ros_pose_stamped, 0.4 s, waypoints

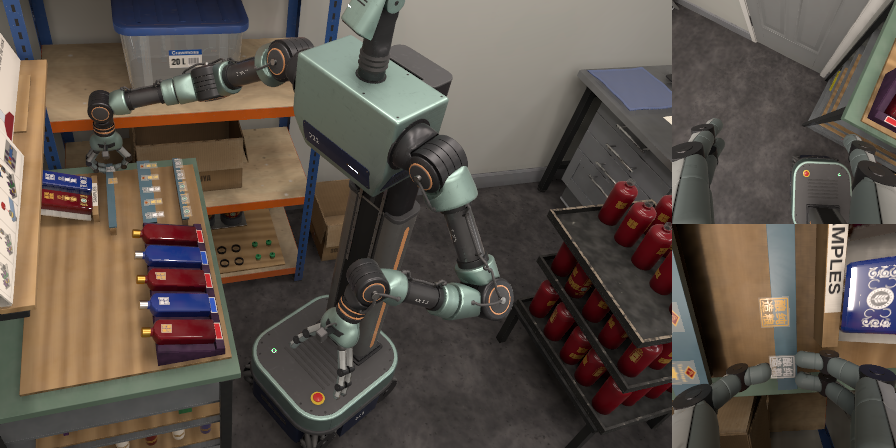R 392 -668 44, 2 -1 -100, 90 -43 2, 22, tips 0 -21 130, 12 18 131, -12 18 131. L 422 309 212, 43 0 -90, 0 -100 0, 126, tips 0 75 145, 12 -74 147, -12 -74 147. Base. Camera 961 737 1331, -54 -45 -71, -73 67 13
right_pose: {position: {x: 0.3925, y: -0.6684, z: 0.0439}, orientation: {x: 0.846, y: 0.533, z: 0.006, w: 0.010}}
right_gripper: {position: 0.0220}
right_thumb: {thumb_x: 0.0000, thumb_y: -0.0207, thumb_z: 0.1298}
right_index: {index_x: 0.0115, index_y: 0.0185, index_z: 0.1310}
right_middle: {middle_x: -0.0115, middle_y: 0.0183, middle_z: 0.1311}
left_pose: {position: {x: 0.4217, y: 0.3092, z: 0.2123}, orientation: {x: 0.975, y: 0.001, z: 0.222, w: 0.000}}
left_gripper: {position: 0.1261}
left_thumb: {thumb_x: 0.0000, thumb_y: 0.0751, thumb_z: 0.1454}
left_index: {index_x: 0.0115, index_y: -0.0741, index_z: 0.1465}
left_middle: {middle_x: -0.0115, middle_y: -0.0741, middle_z: 0.1465}
base: {forward: 0.0000, left: 0.0000, turn_left: 0.000}

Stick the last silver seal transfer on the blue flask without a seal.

right_pose: {position: {x: 0.3939, y: -0.6692, z: 0.0440}, orientation: {x: 0.846, y: 0.533, z: 0.003, w: 0.004}}
right_gripper: {position: 0.0198}
right_thumb: {thumb_x: 0.0000, thumb_y: -0.0193, thumb_z: 0.1286}
right_index: {index_x: 0.0115, index_y: 0.0178, index_z: 0.1299}
right_middle: {middle_x: -0.0115, middle_y: 0.0168, middle_z: 0.1300}
left_pose: {position: {x: 0.4217, y: 0.3093, z: 0.2122}, orientation: {x: 0.976, y: 0.001, z: 0.220, w: -0.002}}
base: {forward: 0.0001, left: -0.0001, turn_left: -0.001}
